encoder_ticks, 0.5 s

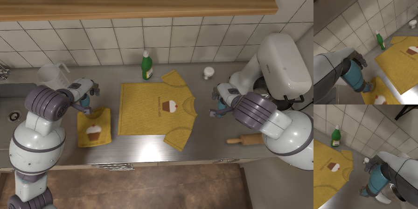R joints 129 34 -73 103 -112 95 -117, 759 -36 282, -2 -1 -100, 100 5 -2, 62, tips 22 16 153, 30 98 155, 6 99 155. L joints 90 62 -20 103 65 -101 24, 713 484 271, -1 0 -100, -100 -5 1, 62, tips 22 -16 153, 30 -98 155, 6 -99 155. Torso joints 390. Camera 439 171 941, 40 6 -91, 14 -99 0
3513,2430,1223,3224,778,3127,711,62,22,16,153,30,98,155,6,99,155,3074,2755,1819,3222,2783,898,2316,62,22,-16,153,30,-98,155,6,-99,155,390

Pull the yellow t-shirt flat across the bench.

3474,2357,1189,3094,722,3036,644,47,22,27,153,30,89,154,6,92,155,3087,2677,1759,3153,2687,942,2322,46,22,-27,153,30,-89,154,6,-92,155,390
